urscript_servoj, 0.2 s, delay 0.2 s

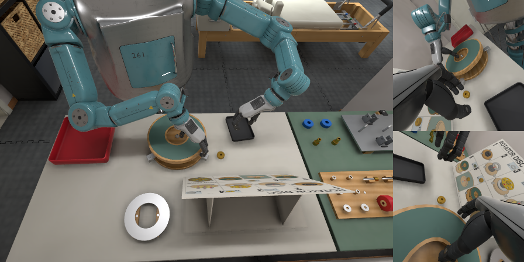R joints 52 8 -62 101 27 -89 40, 445 42 90, -9 -5 -99, 87 48 -11, 89, tips 15 -5 124, 21 99 125, 4 99 125. L joints 68 53 -62 89 107 -78 -66, 467 239 143, 0 0 -100, 9 100 0, 36, tips 15 -21 124, 23 -73 126, 6 -72 125. Torso joints 347. Base. Camera 789 -115 736, -50 25 -83, 40 92 3
servoj([0.9046, 0.1433, -1.0811, 1.7654, 0.4691, -1.5559, 0.6977]) # right
rq_move(18) # right
set_thumb([0.015, -0.005, 0.124]) # right
set_index([0.021, 0.099, 0.125]) # right
set_middle([0.004, 0.099, 0.125]) # right
servoj([1.1854, 0.9187, -1.0882, 1.5554, 1.8643, -1.3659, -1.1476]) # left
rq_move(159) # left
set_thumb([0.015, -0.021, 0.124]) # left
set_index([0.023, -0.073, 0.126]) # left
set_middle([0.006, -0.072, 0.125]) # left
set_torso([0.347])
set_base([0.000, 0.000, 0.0000])

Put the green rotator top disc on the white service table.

servoj([0.8859, 0.1500, -1.0907, 1.7539, 0.4535, -1.5245, 0.6945]) # right
rq_move(26) # right
set_thumb([0.015, -0.002, 0.124]) # right
set_index([0.021, 0.095, 0.125]) # right
set_middle([0.004, 0.096, 0.125]) # right
servoj([1.1861, 0.9186, -1.0894, 1.5573, 1.8612, -1.3650, -1.1430]) # left
